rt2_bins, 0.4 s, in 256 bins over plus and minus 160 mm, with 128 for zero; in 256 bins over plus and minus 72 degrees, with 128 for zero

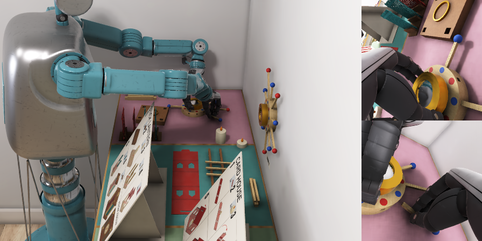R 615 22 21, 7 4 -100, 86 51 8, 0, tips 15 38 124, 20 53 125, 5 54 125. L 569 100 39, 17 -19 -97, 73 69 -1, 62, tips 15 -7 124, 21 -85 125, 3 -84 125. Base. Camera -50 -1600 1067, 27 81 -52, 95 -31 1

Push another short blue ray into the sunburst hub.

0 126 132 129 124 131 124 255 128 128 128 128 128 128 128 128 128 128 128 128 128 128 128 128 128 128 128 128 128 128 128 128 128 128 128 128
